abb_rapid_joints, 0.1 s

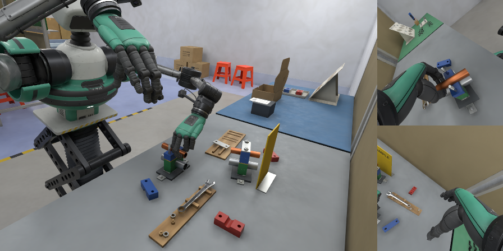R joints 113 46 -64 100 -107 99 -132, 556 -175 360, 0 0 -100, 100 0 0, 96, tips 15 -12 123, 21 106 124, 4 106 125, -13 107 122, -28 104 102. L joints 83 40 -72 91 104 -69 -45, 517 49 88, -5 -3 -100, 1 100 -3, 17, tips 15 -31 124, 23 -63 125, 7 -63 125, -10 -41 59, -21 -40 53. Torso joints 173. Base. Camera 889 -473 483, -51 76 -42, 81 58 6
T_ROB_R: MoveAbsJ [113.2,46.1,-64.1,99.6,-106.6,99.0,-131.9], vmax, fine, tool0;
T_ROB_R: g_MoveTo 96.0;
T_ROB_R: Set_thumb [15.0,-12.0,123.1];
T_ROB_R: Set_index [21.1,105.6,124.2];
T_ROB_R: Set_middle [4.0,106.3,125.3];
T_ROB_R: Set_ring [-12.5,106.7,121.6];
T_ROB_R: Set_little [-28.1,104.4,102.2];
T_ROB_L: MoveAbsJ [83.3,39.6,-71.7,91.1,104.3,-69.1,-45.5], vmax, fine, tool0;
T_ROB_L: g_MoveTo 17.1;
T_ROB_L: Set_thumb [15.1,-30.7,124.4];
T_ROB_L: Set_index [23.4,-62.8,125.2];
T_ROB_L: Set_middle [6.7,-62.9,125.0];
T_ROB_L: Set_ring [-9.6,-40.6,59.1];
T_ROB_L: Set_little [-21.1,-39.8,53.4];
Set_torso [173.4];
Set_base [0.0,0.0,0.0];

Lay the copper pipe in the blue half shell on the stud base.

T_ROB_R: Set_thumb [14.9,-12.0,123.1];
T_ROB_L: MoveAbsJ [83.3,39.5,-71.7,91.0,104.3,-69.1,-45.5], vmax, fine, tool0;
T_ROB_L: g_MoveTo 2.6;
T_ROB_L: Set_thumb [16.1,-36.7,122.4];
T_ROB_L: Set_index [23.4,-59.8,124.2];
T_ROB_L: Set_middle [6.7,-59.9,124.0];
T_ROB_L: Set_ring [-9.6,-41.6,57.2];
T_ROB_L: Set_little [-20.7,-39.9,52.8];
Set_base [-0.1,-0.2,0.0];
